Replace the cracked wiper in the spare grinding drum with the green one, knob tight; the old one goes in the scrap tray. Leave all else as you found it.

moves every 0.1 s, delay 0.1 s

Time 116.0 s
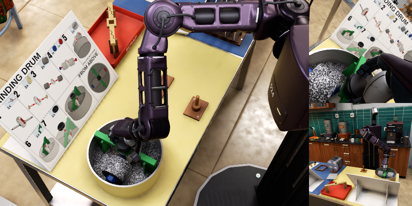C557 R475767386500600500413500549054t513506605i520572606m506573606r491536547l482535543e502682428

R502499499500454500500i500499500l500499503e505508545
R501499499500453500500t500502500l500500502e509519553
R501499499499452500500r500500502l500500501e511519550
R501500500499452500500l501500501e511512541
R501498500499453500500r500500502l501500501
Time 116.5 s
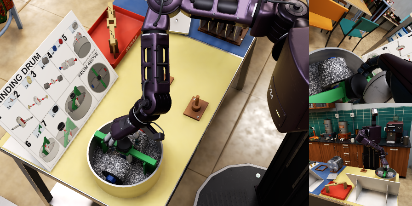C557 R475768386501600501404501472061t513503605i520576606m506576606r491534553l482533548e505686449

R501500499500456500500l500500501e506497516
R500499498499471501500l500500501
Rr500499501
R500499499499498500500
hold
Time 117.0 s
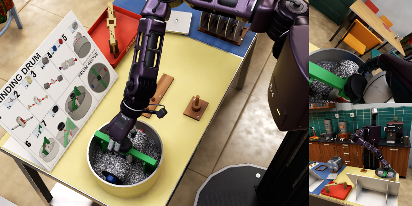C557 R475767386500600500434500425060t513503605i520576606m506576606r491534555l482533550e507685456

hold
hold
R501500500t500511500i500489500m500488500
R500501500
Rt500510500i500490500m500488500
